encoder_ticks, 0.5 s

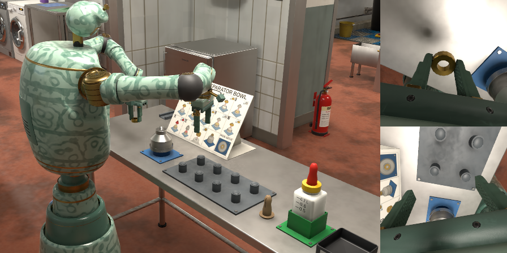R joints 108 50 -105 106 125 -98 -41, 473 -242 194, 0 1 -100, -81 -58 -1, 97. L joints 101 42 -114 129 103 -85 143, 354 163 105, 1 1 -100, 50 -87 0, 36. Torso joints 333. Base. Camera -401 -1679 873, 46 80 -38, 87 -49 1
3280,2613,854,3255,3472,934,1586,97,3201,2529,749,3515,3219,1077,3671,36,333,0,0,2048

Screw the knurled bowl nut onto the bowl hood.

3280,2613,854,3255,3472,935,1585,97,3271,2282,821,3368,3382,1063,3741,26,333,0,0,2048
